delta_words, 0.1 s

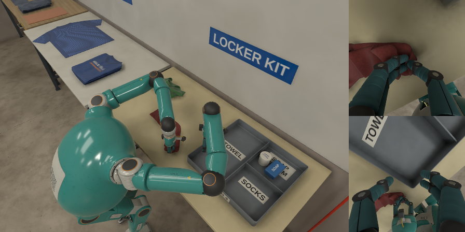R 133 904 683, 0 100 0, -20 0 -98, 56, tips 0 -37 145, 12 36 147, -12 36 146. L -51 1034 754, 2 99 13, -18 13 -97, 0, tips 0 8 147, 12 -5 148, -12 -5 148. Base. Camera 1856, -2 72 70, 100 3 0

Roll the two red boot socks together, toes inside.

R right 0t500500500i500500500m500501500 L right 2 up 18 away 12 tipnear 8 tipleft 1t500481490i500517491m500514492 B500500500
